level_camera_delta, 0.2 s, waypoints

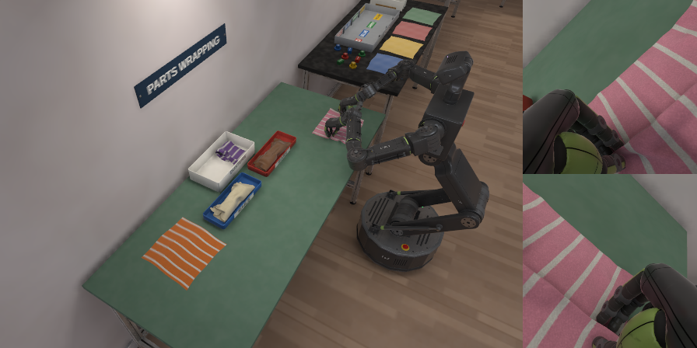R 473 1392 1782, -3 100 1, -91 -3 41, 11, tips 15 27 124, 21 53 125, 4 52 125, -13 47 122, -27 49 110. L 380 1391 1619, -3 100 2, 79 4 -62, 0, tips 15 -35 126, 21 -51 126, 3 -51 127, -13 -47 122, -28 -49 109. Base. Camera 1407, -1 73 69, 100 1 0

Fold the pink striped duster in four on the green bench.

R501505501500500498496t500500500i500495500m500495501r500500500l500500500 L500506499499500499501t502477492i499513495m501507496r500500500l500500500 B500500500
